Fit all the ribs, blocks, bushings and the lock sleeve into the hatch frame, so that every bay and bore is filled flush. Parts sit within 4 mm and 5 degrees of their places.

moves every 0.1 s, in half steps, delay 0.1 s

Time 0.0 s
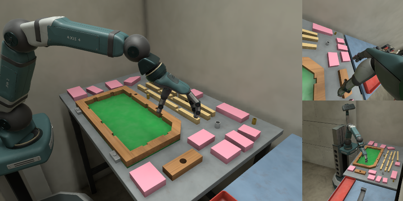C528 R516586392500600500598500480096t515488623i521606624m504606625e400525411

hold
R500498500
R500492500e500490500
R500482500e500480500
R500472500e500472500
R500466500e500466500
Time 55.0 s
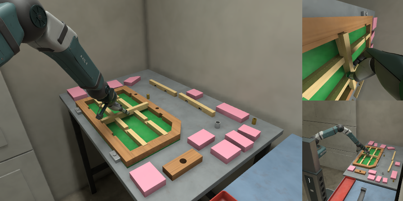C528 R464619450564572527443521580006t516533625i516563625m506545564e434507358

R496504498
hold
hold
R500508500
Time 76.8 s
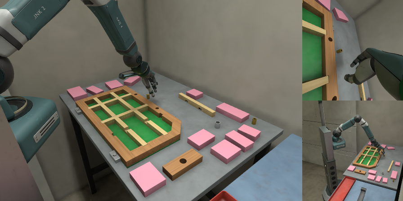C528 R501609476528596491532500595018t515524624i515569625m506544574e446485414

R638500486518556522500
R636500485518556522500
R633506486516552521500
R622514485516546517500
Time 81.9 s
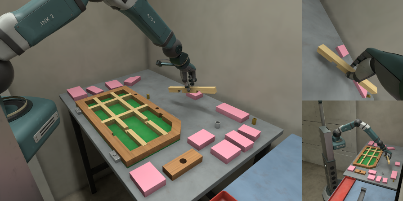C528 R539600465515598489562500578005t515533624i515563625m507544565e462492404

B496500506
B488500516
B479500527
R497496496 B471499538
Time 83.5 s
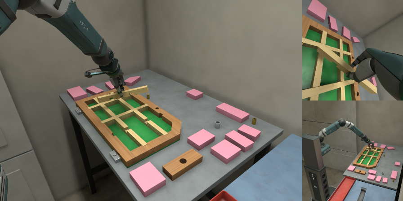C528 R457600459519598499505500600005t515533624i515563625m507544565e430492365

B461497549
R502500501 B469498541
R499500502500500500500 B476498531
R501502503 B484499519
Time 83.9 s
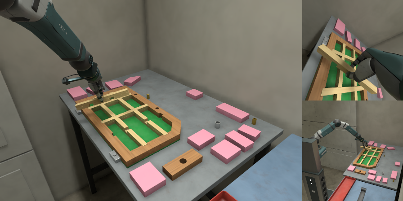C528 R438600449519598502489500599005t515533624i515563625m507544565e427492352

B492499509
R502500501 B499499499
B501499488
B501499475
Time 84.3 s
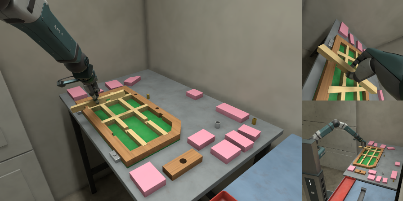C528 R436600446519598503486500599005t515533624i515563625m507544565e427492348

R503500499 B500499462
R504500500 B500499451
B500499441
B500499433
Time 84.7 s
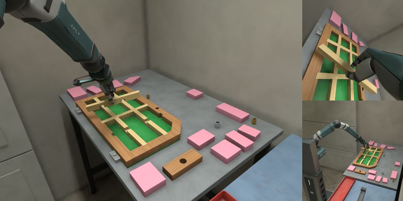C528 R457600444519598501497500600005t515533624i515563625m507544565e437492348

B499499428
R503498499 B499499426
B500499425
B500499426
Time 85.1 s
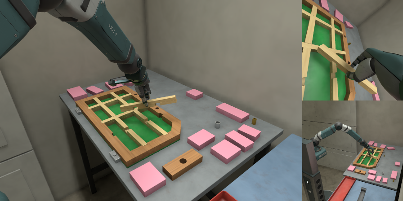C528 R495600434519598497518500598005t515533624i515563625m507544565e455492345

R500500500500500500500 B499499431
R498500499 B499499437
B499499445
B499499455
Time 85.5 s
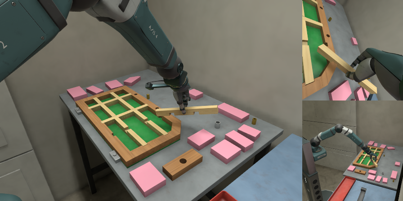C528 R529600417517598493539500592005t515533624i515563625m507544565e471492338

B499499467
R500498500 B500499479
B500499491
R496500503
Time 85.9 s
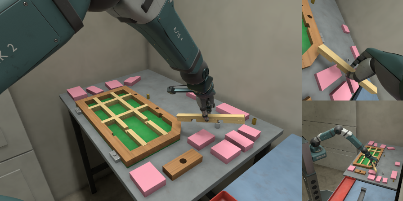C528 R545600405516598491549500587005t515533624i515563625m507544565e479492333

hold
hold
hold
hold
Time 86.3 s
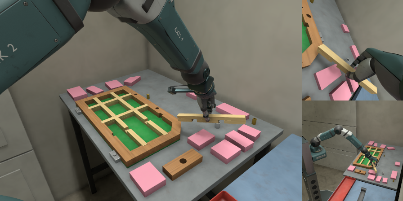C528 R545600405516598491549500587005t515533624i515563625m507544565e479492333

R491488500498496499500 B500500500
R479474499497490496500
R448458497490478493500
R417450498485464489500
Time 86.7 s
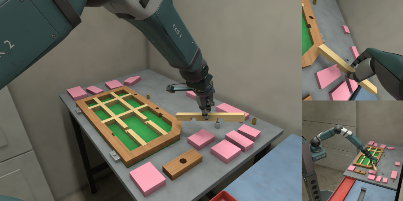C528 R543597405518598490546500589005t515533624i515563625m507544565e477490332

R390466498482452482500
R376486496481444480500
R369498495482442478500
R369502495484440477500
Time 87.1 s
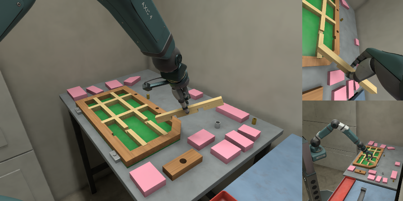C528 R522590404534593487514508599005t515533624i515563625m507544565e465477330

R373502492488440474500
R380502491492444474500
R403504494494456480500
R430504498496468485500
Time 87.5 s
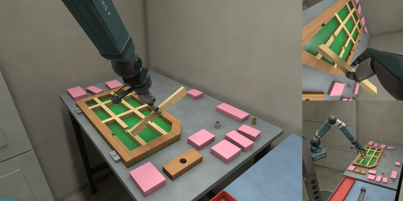C528 R496590403555583499474518595005t515533624i515563625m507544565e453470328

R460502501499482493500
R484500501499494497500
hold
hold
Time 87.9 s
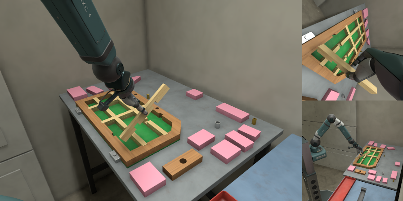C528 R487590402561579507461522589005t515533624i515563625m507544565e449468328

B500500499
B502500491
B505500477
B507500461
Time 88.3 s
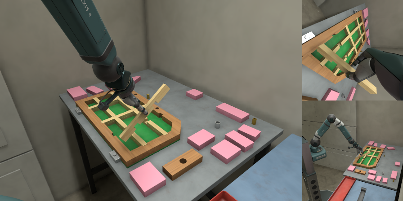C528 R488590402561579506462522590005t515533624i515563625m507544565e450468328

R502502501t499506498m500500499 B509500449
B511499439
R501500498 B513499434
B513499436
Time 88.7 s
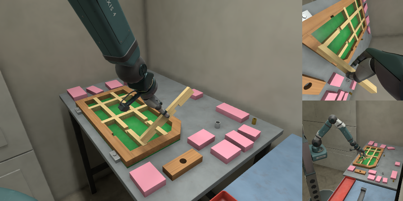C528 R509590395561579497476522595006t515533624i515563625m507544565e459468328

B511499440
B509500447
B507500457
B505500472
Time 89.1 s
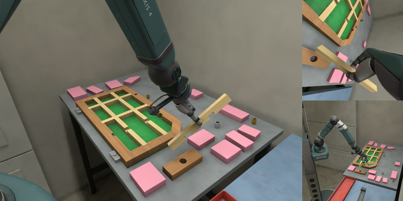C528 R532590384559579485494522597006t514533624i515563625m507544564e471468327

R499498502t501507499 B502500487
R497498501
hold
hold
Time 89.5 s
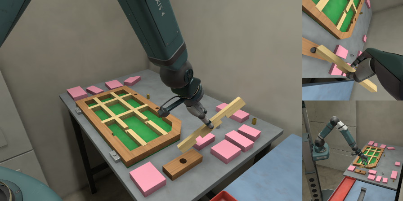C528 R538590380558579483499522597005t514533624i515563625m507544564e474468326

hold
hold
hold
hold
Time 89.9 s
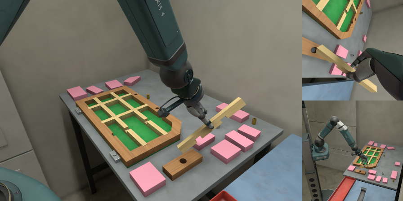C528 R538590380558579482499522597005t514533625i515563625m507544564e474468326

hold
R494500504500498500500
R485500508500496500500
R463498522500492500500
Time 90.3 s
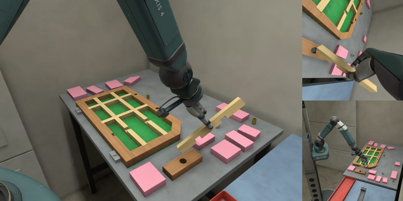C528 R537590380559579483498522597005t514533625i515563625m507544564e474468326

R438498537500486500500
R415500548501482503500
R402500557501478503500
R395500563501476503500
